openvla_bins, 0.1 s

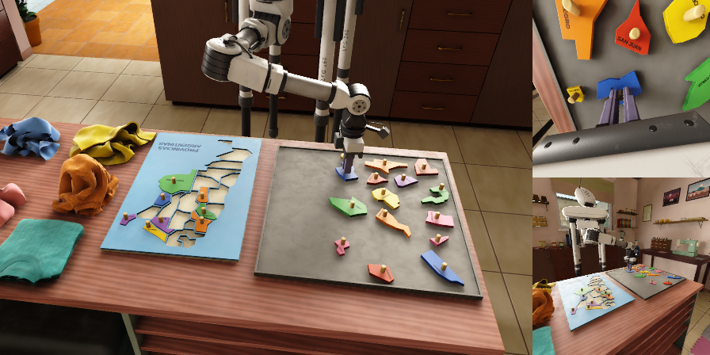R 234 -30 1317, -1 77 64, 5 64 -77, 9. Base. Camera 1631, 1 -77 -64

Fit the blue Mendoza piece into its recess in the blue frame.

125 122 122 128 128 128 1 128 128 128
